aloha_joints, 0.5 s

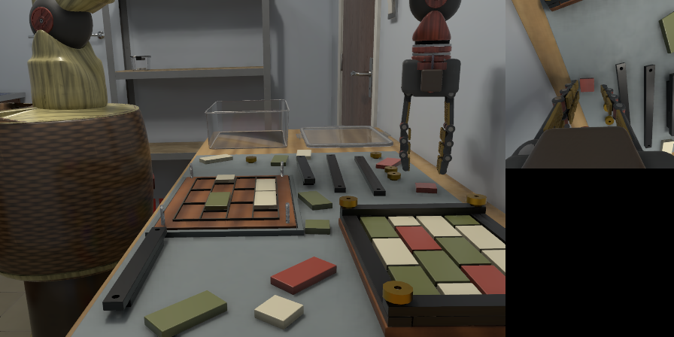R joints 34 50 16 58 0 56 88, 665 -426 71, 0 0 -100, -85 53 1, 48. Torso joints 255. Camera 140 -1132 268, 26 93 -24, 96 -28 -3
[0.593, 0.864, 0.276, 1.015, 0.003, 0.985, 1.531, 0.36, 0.255]

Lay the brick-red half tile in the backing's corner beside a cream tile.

[0.590, 0.877, 0.282, 1.010, 0.005, 0.958, 1.539, 0.36, 0.255]
